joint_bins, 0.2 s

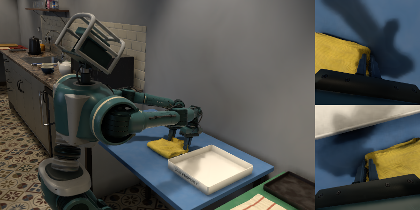R joints 83 0 -103 34 103 -85 -57, 574 -61 819, -18 1 -98, -98 0 18, 8. L joints 79 1 -90 34 -90 90 124, 571 69 819, -19 1 -98, 98 1 -19, 8. Torso joints 356. Base. Camera -413 -1050 1507, 58 75 -31, 80 -60 5

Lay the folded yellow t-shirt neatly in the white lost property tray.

129 131 128 134 128 129 131 9 128 129 127 132 127 128 131 11 128 128 128 128
